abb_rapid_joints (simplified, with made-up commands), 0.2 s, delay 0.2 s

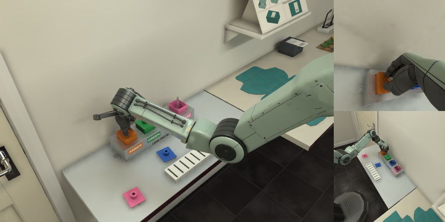R joints -18 30 72 -31 -79 53, 743 125 114, 2 -2 -100, 82 -57 2, 15, tips 20 40 148, 30 73 149, 8 74 150, -13 52 67. Torso joints 775. Base. Camera 34 570 843, 57 -54 -62, -71 -70 -4
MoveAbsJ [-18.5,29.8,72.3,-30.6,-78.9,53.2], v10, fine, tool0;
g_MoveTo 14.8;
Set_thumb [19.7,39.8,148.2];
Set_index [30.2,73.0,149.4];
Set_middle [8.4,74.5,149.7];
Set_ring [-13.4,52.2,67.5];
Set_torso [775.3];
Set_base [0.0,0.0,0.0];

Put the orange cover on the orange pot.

MoveAbsJ [-18.1,30.3,71.7,-29.5,-79.1,52.9], v30, fine, tool0;
g_MoveTo 0.3;
Set_thumb [19.9,47.8,146.2];
Set_index [29.9,69.5,148.1];
Set_middle [7.8,69.6,147.8];
Set_ring [-13.3,52.3,67.5];
